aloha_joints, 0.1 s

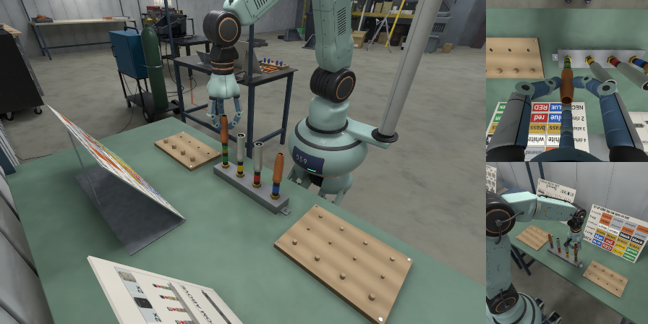R joints 14 7 108 3 56 -76, 404 -103 185, 0 0 -100, 49 87 0, 19, tips 0 -18 146, 15 9 146, -15 8 146. Torso joints 251. Base. Camera 833 404 496, -59 -58 -56, -71 70 2
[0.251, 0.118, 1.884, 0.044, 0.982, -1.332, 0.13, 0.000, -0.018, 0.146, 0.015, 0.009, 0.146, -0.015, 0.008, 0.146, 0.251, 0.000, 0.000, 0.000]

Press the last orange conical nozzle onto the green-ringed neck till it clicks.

[0.251, 0.123, 1.893, 0.044, 0.967, -1.332, 0.03, 0.001, -0.005, 0.140, -0.001, -0.001, 0.136, -0.002, -0.001, 0.139, 0.251, 0.000, 0.000, 0.000]
